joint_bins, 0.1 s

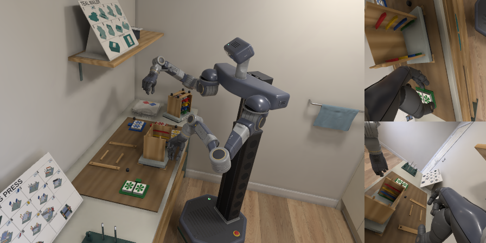R joints 94 78 -58 95 117 -85 -41, 401 -381 356, 18 18 -97, 69 68 26, 32, tips 16 15 109, 15 80 109, 6 44 74, -10 40 66, -22 39 59. L joints 18 67 -93 112 37 -90 -8, 412 27 150, 50 50 -71, -16 86 49, 40, tips 15 -19 125, 24 -74 126, 6 -75 125, -10 -40 66, -22 -40 60. Torso joints 618. Base. Camera 990 1043 1024, -45 -75 -48, -88 46 9

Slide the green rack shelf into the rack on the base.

128 128 128 128 128 128 128 85 128 128 128 128 128 128 128 128 128 128 128 128 128 128 128 134 121 134 118 126 140 133 108 128 128 128 128 128 128 128 128 128 128 128 128 128 128 128 128 128 128 128
